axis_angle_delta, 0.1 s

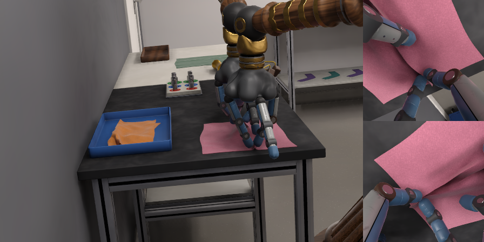R 491 75 816, 3 0 -100, 98 21 3, 0, tips 0 -17 175, 128 0 171, 0 2 171, -128 0 172. L 486 275 821, 6 0 -100, -98 -21 -6, 0, tips 0 13 181, 139 0 163, 1 -5 182, -141 0 162. Base. Camera 644 1527 1255, 1 -96 -28, -100 2 -9

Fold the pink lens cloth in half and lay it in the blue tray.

right position: 0.0 0.0 0.0; thumb: 0.0 0.1 0.0; index: -0.9 0.0 0.5; middle: 0.0 -0.2 0.0; ring: 0.4 0.0 0.2
left position: 0.0 0.2 -0.4; rotation: 0.89 -0.44 -0.14 0.3; thumb: 0.0 -1.6 -0.9; index: -0.8 0.0 0.5; middle: -0.1 2.0 -1.2; ring: 0.8 0.0 0.6
base: 0.0 0.0 0.0
